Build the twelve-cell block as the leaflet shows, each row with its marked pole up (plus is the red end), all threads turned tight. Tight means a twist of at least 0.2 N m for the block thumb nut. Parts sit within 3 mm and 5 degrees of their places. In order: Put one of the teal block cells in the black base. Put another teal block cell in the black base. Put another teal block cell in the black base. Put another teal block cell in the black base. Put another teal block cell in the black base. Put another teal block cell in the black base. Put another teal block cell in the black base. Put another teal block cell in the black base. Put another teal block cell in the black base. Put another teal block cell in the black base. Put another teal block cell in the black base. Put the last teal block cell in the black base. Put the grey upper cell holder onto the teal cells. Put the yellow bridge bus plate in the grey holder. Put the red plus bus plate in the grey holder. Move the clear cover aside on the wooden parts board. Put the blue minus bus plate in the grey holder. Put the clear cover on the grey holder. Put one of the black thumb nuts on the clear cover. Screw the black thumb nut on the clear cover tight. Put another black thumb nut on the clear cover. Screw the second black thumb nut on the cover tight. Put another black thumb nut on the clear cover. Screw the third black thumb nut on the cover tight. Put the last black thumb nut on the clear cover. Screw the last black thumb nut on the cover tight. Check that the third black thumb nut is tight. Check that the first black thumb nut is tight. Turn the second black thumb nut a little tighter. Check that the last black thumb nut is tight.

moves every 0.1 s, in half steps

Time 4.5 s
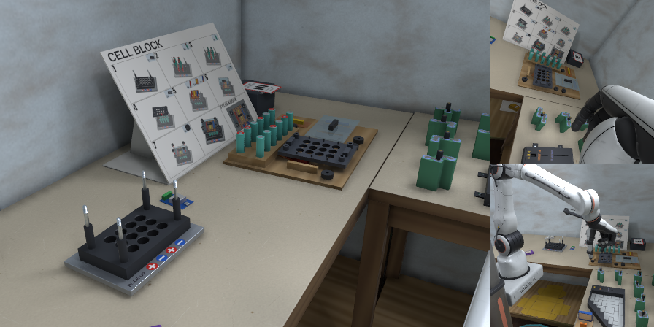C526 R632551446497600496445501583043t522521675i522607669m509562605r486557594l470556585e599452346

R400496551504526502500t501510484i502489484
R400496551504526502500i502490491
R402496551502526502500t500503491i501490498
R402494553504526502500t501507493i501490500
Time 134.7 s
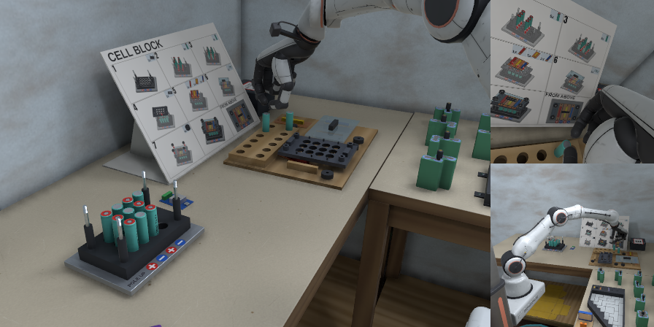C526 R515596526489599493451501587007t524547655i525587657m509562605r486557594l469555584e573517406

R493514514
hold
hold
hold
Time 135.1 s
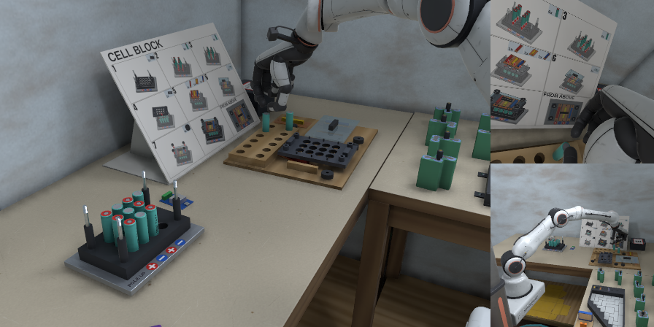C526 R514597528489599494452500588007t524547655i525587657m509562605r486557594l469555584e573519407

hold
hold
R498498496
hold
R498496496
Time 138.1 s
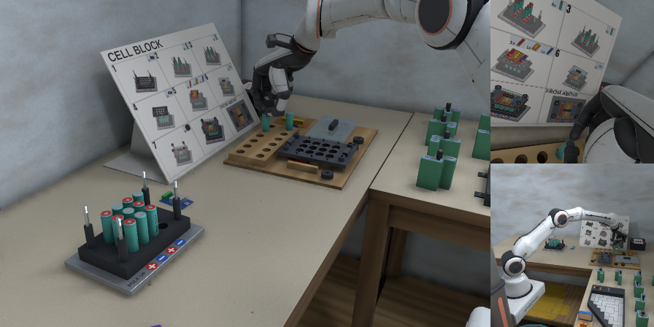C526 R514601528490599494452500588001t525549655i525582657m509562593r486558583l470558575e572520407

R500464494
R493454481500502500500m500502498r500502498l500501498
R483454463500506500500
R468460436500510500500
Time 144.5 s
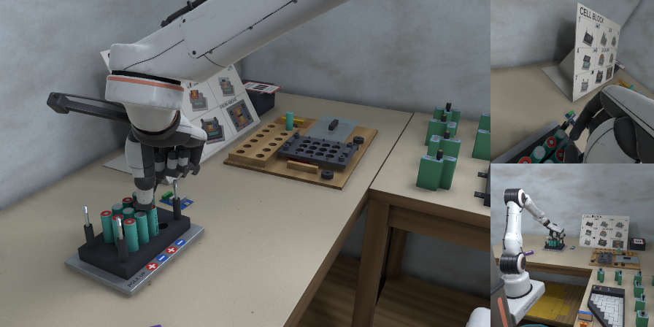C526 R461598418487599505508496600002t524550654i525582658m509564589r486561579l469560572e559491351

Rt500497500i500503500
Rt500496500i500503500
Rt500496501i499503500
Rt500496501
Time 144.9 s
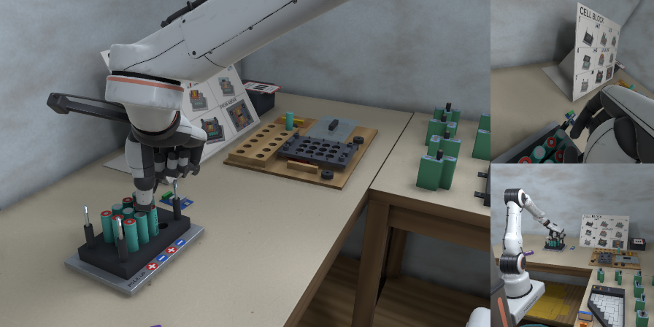C526 R461598418487599505508496600007t524547654i525586658m509564589r486561579l469560572e559491351

Rt500496501
hold
R502494500
R504476502
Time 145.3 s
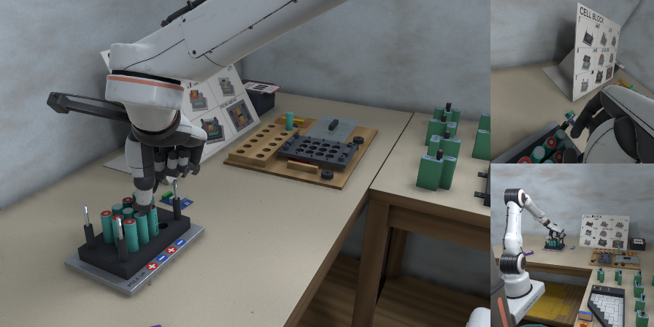C526 R461598418487599505508496600010t524544654i525587658m509564589r486561579l469560572e560490351

R507458511t500500501i500501500m500499503r500499502l500499502
R522448534500500498500t500503500i500500499m500499508r500496504l501498505
R538454559m500499508r500496506l500498504
R551470580498498498500m500500509r500498508l501498507
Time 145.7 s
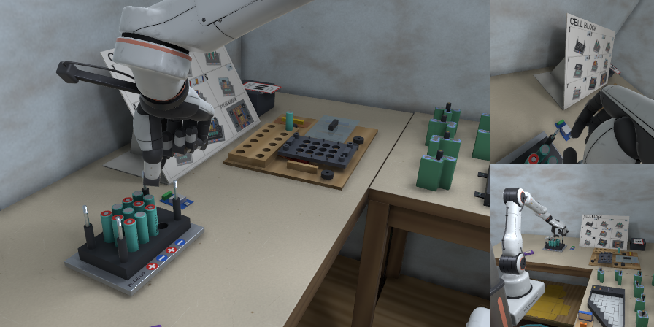C526 R465588425488599505508496600008t524546655i525587657m509562596r486558584l469558576e564489351

R556486588498498498500m500499508r500499507l500500505
R560494592500500498500m500500507r500499504l500501504
R560500594500500496500m500500503r500500503l500500502
R560502596m500500502r500500503l500499502
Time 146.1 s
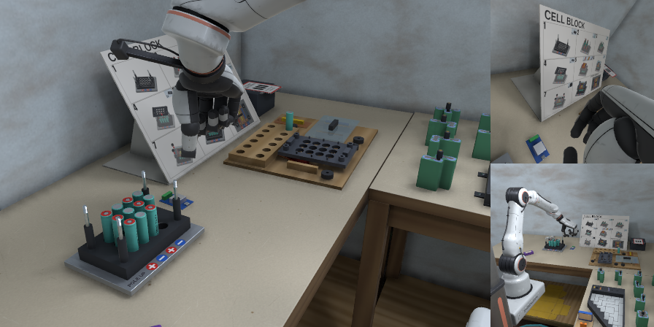C526 R478587446491600503506498600007t524547655i525587657m509562604r486556591l469557582e568489356

R558502594500498498500
R560502594502498496500r500500502l501499501
R560502594502500496500l501499501
R562502594l501499501
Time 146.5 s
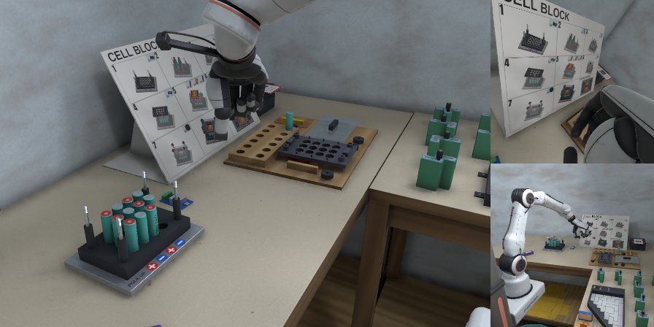C526 R490588466493600502505498600007t524547655i525587657m509561605r486557594l470556584e568490363

R560500594500500498500
R560502592500498496500l500500501
R558502592
R558502594502500498500
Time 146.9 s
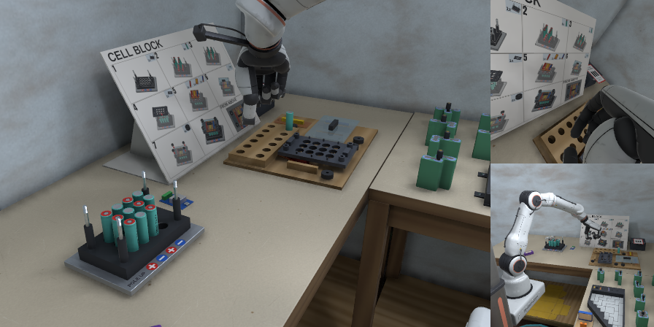C526 R503588487495600501503500600007t524547655i525587657m509561605r486557594l470556585e569494373

R558500592502500496500
R560502594502500496500
R558502594502500498500
R558504592500498498500
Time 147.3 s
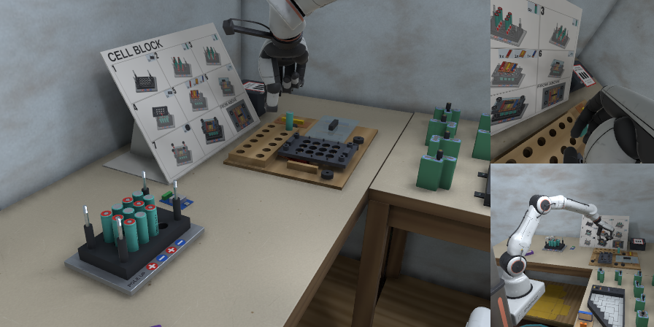C526 R514589506497600500503500600007t524547655i525587657m509561605r486557594l469556585e569500386

R558506592500498496500
R554514588
R547524575502500498500
R529532548
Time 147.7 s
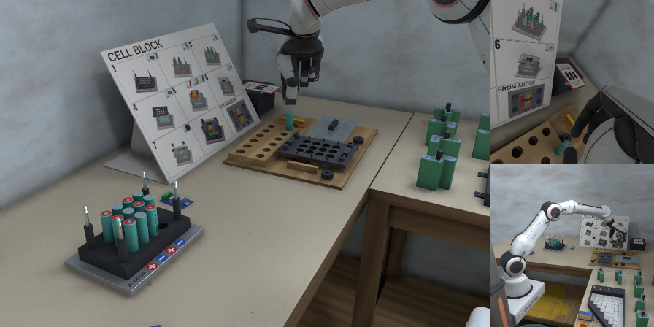C526 R527592525500600499502501600007t524547655i525587657m509561605r486557594l469556585e570511399

R513532521
R502518504
hold
hold
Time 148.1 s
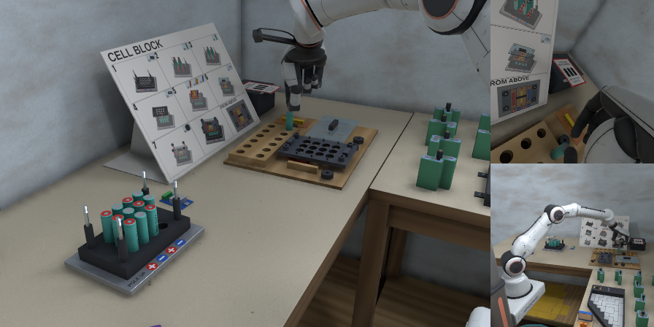C526 R530597530500600499501501600007t524547655i525587657m509561605r486557594l469556585e570514402

hold
hold
hold
R498498496
R498496496
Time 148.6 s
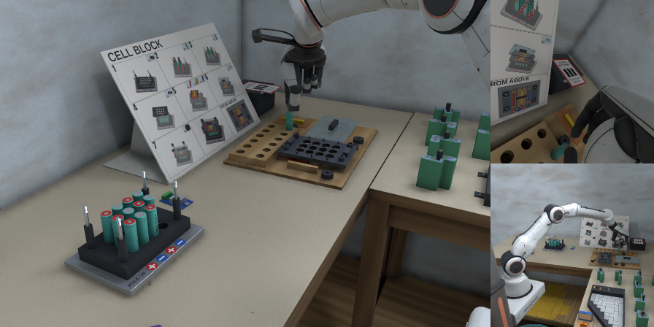C526 R529597530500600500502500600007t524547655i525587657m509561605r486557594l469556585e570514402

hold
hold
hold
R500506496
R502512496
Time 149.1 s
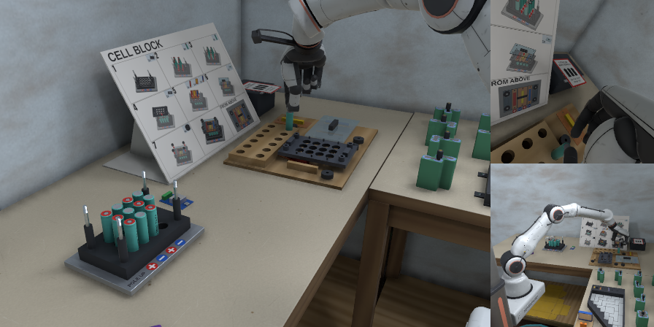C526 R529598530500600500502500600007t524547655i525587657m509561605r486557594l469556585e570514402

R502516494
R502512496
hold
hold
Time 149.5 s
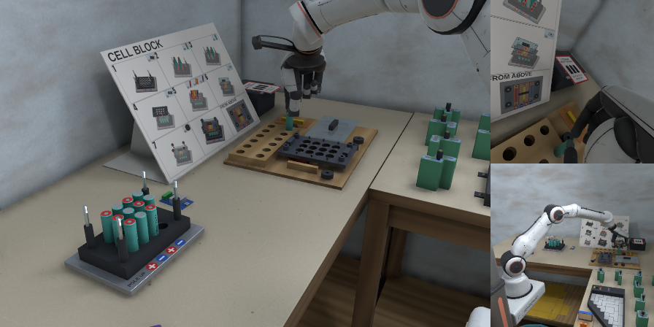C526 R529601530500600500502500600007t524547655i525587657m509561605r486557594l469556585e570514402

R500498496
hold
Rt500502500i500497500
Rt501505500i501494500
hold
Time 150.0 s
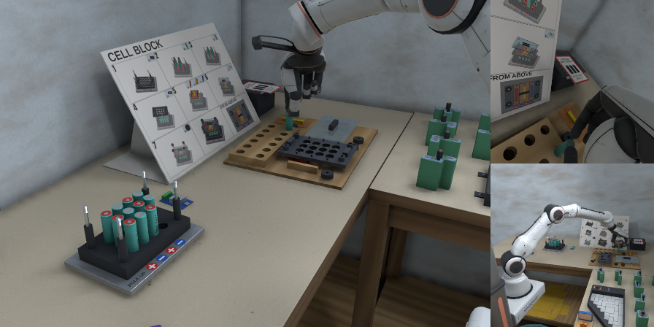C526 R529601529500600500502500600003t524549655i525585657m509561605r486557594l469556585e570514402

Rt500504500i501494499
Rt500499500i500499499
Rt500502498i500496498m500501499r500501498l501500499
Rt501505497i501494497m500500496r500500496l501501496
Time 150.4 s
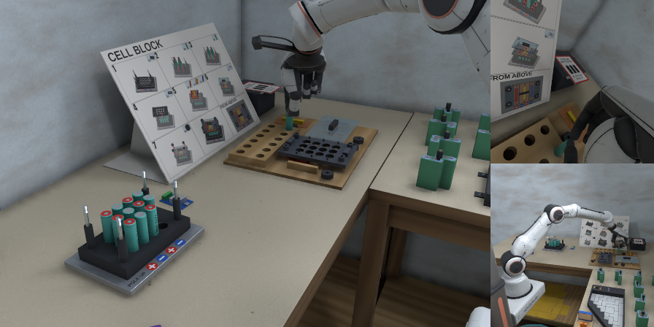C526 R529601529500600500502500600001t524549655i526582657m509561605r486557593l470556585e570514402

Rt501506497i501494497m500500495r500500496
Rt501503498i501497498m500500495r500500496l501501496
Rm500500495r500500496l501501497
Rm500500496r500500496l500501497
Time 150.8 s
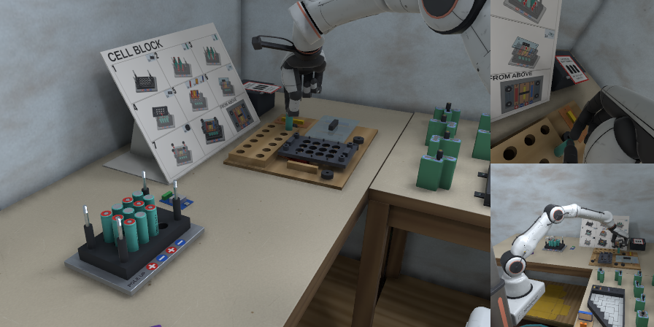C526 R529601529500600500502500600001t525549654i526582657m509562598r486557588l470557579e570514402

Rt500503499m500500496r499501496l500500497
Rm500501496l500500497
R500494498
R500478498i500498499r500502498l500501498
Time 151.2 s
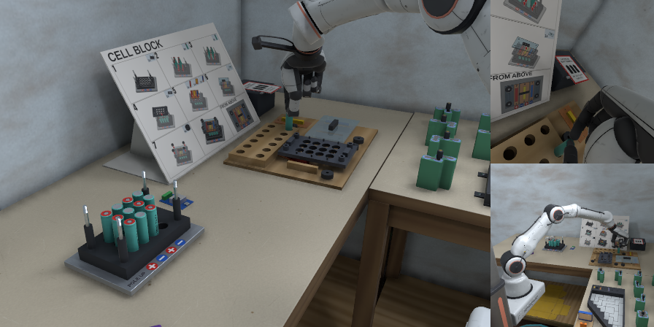C526 R529601529500600500502500600002t525549655i526582656m509563593r486558584l470558576e570514402

R500460496
R491450481t500504498i500496499
R479452460500498500500i500497499
R464456433500494498500i501496499
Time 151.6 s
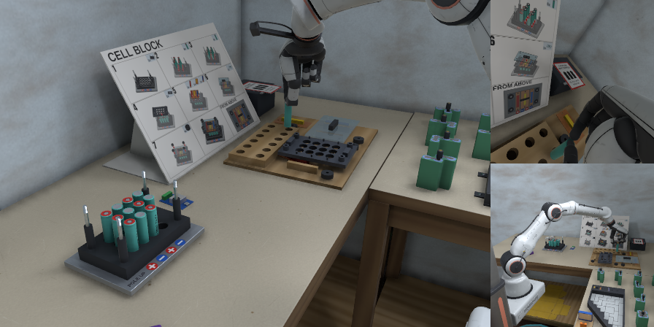C526 R527592526500600500501500600002t524549654i526582657m509563593r486559583l469558575e570509398

R454462413500492498500
R448470404500494500500t501504498i501496498m500501499r499501499
R447474402498494500500t501505498i501495497m500501498r499501498l500500499
R447476400498492500500t501506498i501494497m500501498r500502498l500501498
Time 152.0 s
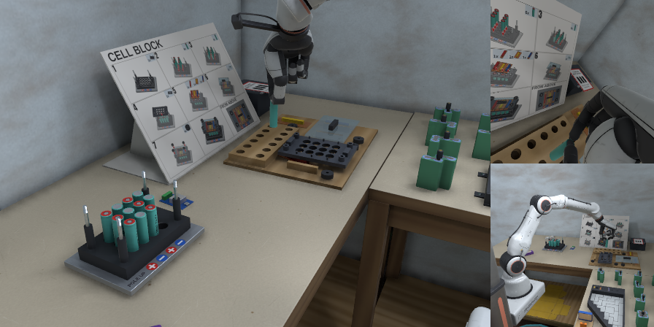C526 R518586509500600501497499600002t525549654i526582657m509563592r486560582l469558575e570498383

R447476402498492500500t501507497m500500498r500501498
R447478402498492500500i501493497
R448478404496492500500t501508496i501493496m500500499
R449478402496494500500i501492496r500501499
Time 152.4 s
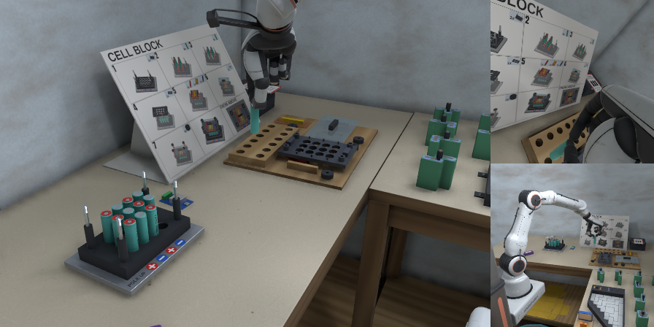C526 R505581485500600501490499600002t525549655i526582657m509564590r486561580l469559573e572492370

R447476402498494500500
R447476402498492500500t501509497
R448476404498492500500
R448478404498492500500
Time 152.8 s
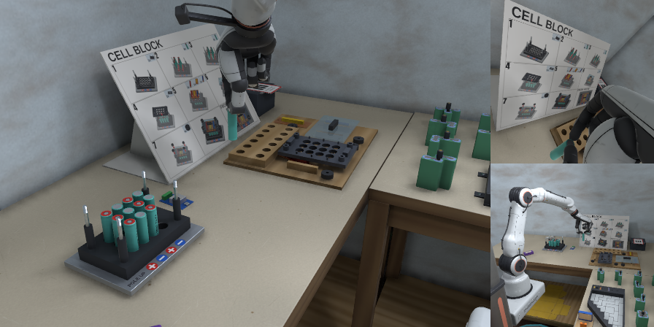C526 R493576464500600502485498599002t525550655i525582657m509564590r486561580l469559572e574488359

R447478402496492500500
R447476402496494500500
R446476404498494500500
R446478404498492500500
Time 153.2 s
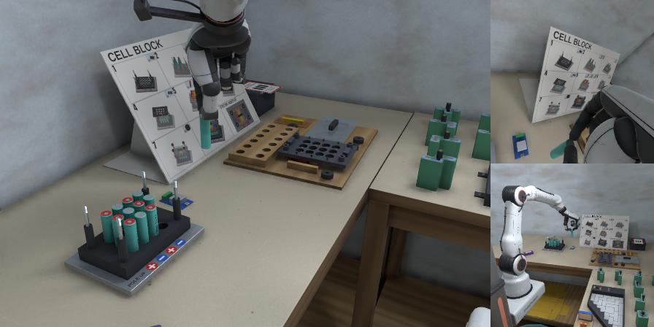C526 R481571443500600501480499598002t525550655i525582657m509564590r486561580l469559572e575486352

R448480404496492502500
R448490404496492502500
R450504408498492500500
R459532425498494500500
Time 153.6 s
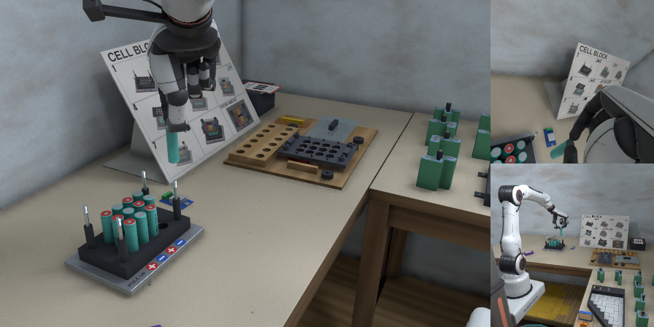C526 R471568425500600501476499597002t525550655i525582657m509564590r486561580l469559572e575485347

R471556448
R486560473
R495550490498498500500
R500526498
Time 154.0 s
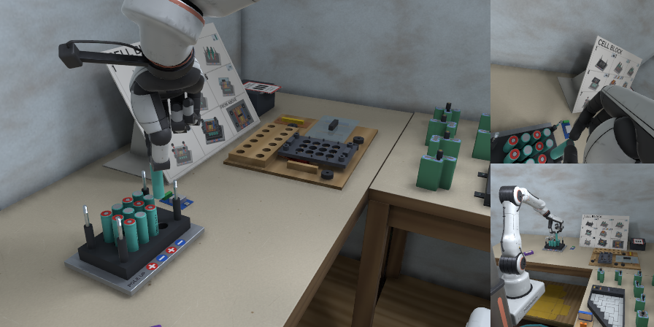C526 R466581415501600501473500596002t525550655i525582657m509564590r486561580l469559572e571486348

hold
hold
Rt500506497i501494497m500500499
Rt500504497i501496498m499500500
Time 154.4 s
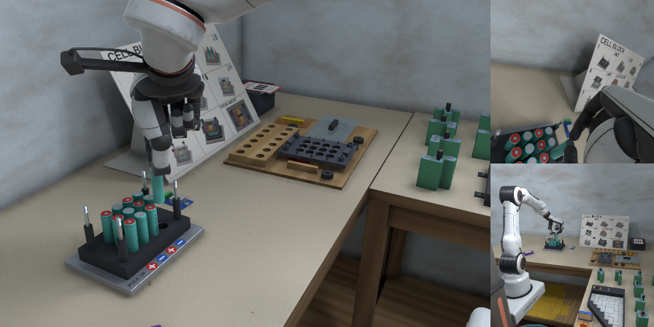C526 R466582415500600500473500596002t524550655i525582657m509564589r486561580l469559572e571486348

Rm500500501r500499501l501499501
R502498502t501504498m500500502
R504498502m500499502r500499502l501499502
hold
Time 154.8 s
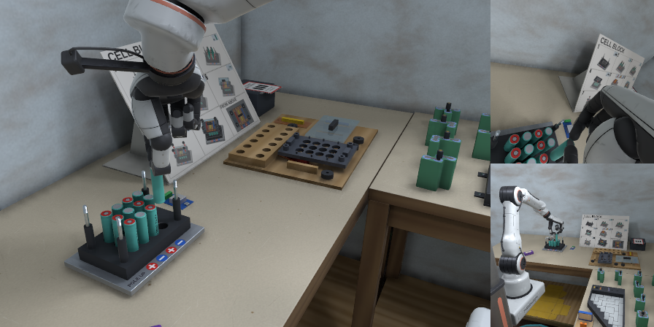C526 R466582415500600500473500596002t524550654i526582657m509564591r486560581l469559573e571486348

hold
hold
R502506500506500502500
R504516498510500503500
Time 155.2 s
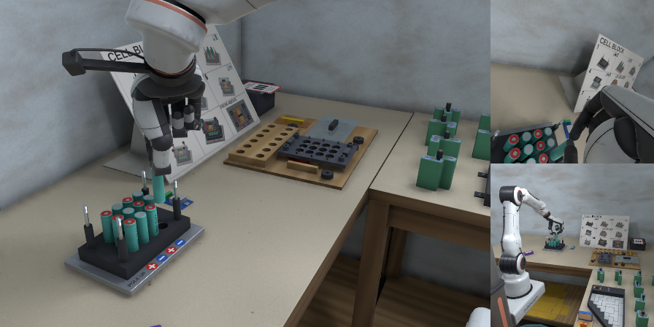C526 R466582415500600502473498596002t525549655i526582657m509563591r486560582l469558574e571486347

R504530496508500503500t500505498m500500501
R502540498t500504498
R502544500502500500500
R502534500
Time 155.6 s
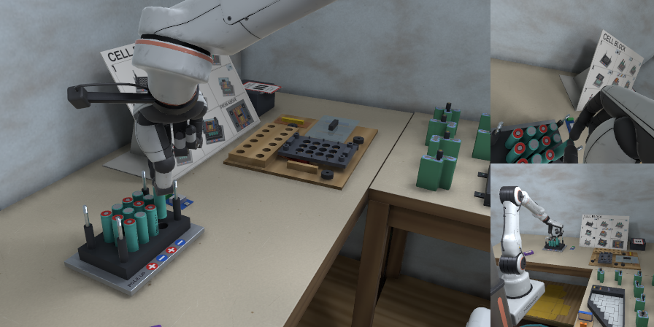C526 R466591415499600506473494596002t524550654i526582657m509563592r486560582l469558574e569487348

R502518500
R502504500
hold
hold
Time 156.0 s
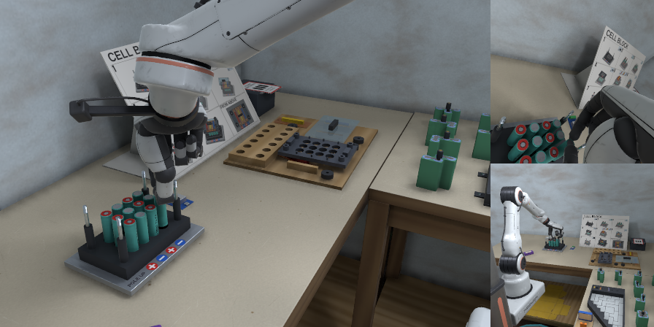C526 R466593415499600506473494596002t524550654i526582657m509563592r486560582l469558574e568487348

hold
R502502500
R502506500
R502510500
R502510500
